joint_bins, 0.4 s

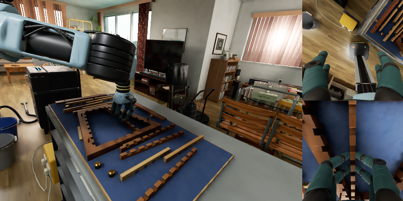R joints 41 81 -57 106 -100 77 57, 407 -404 38, -1 2 -100, -84 54 2, 6, tips 19 -10 130, 19 11 130, -19 11 130, -19 -11 130. L joints 119 47 -93 115 -65 98 -20, 385 143 308, 0 0 -100, 0 -100 0, 112, tips 19 66 131, 19 -66 131, -19 -66 131, -19 66 131. Torso joints 747. Base. Camera -172 -666 372, 91 21 -35, 25 -97 8

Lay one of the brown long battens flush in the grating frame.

127 127 128 127 127 127 128 0 128 117 133 128 147 140 128 147 139 128 110 139 128 128 128 128 128 128 128 255 128 128 128 128 128 128 128 128 128 128 128 128 128 128 128 128
